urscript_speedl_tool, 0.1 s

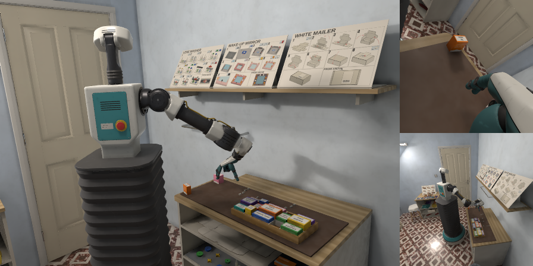R 123 598 1523, 2 100 1, -90 1 44, 96, tips 15 -13 123, 24 106 124, 6 106 125, -10 41 66, -22 39 59. Base. Camera 699, -1 21 98, 100 6 0

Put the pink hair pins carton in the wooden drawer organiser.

speedl(in_tool([-0.018, 0.014, 0.006, 0.01, 0.00, 0.08]), a=5)
rq_move(0)
set_thumb([-0.003, 0.028, 0.010])
set_index([0.001, -0.015, 0.005])
set_middle([0.001, -0.016, 0.001])
set_ring([0.000, 0.000, 0.000])
set_little([0.000, 0.000, 0.000])
set_base([0.000, 0.000, 0.00])
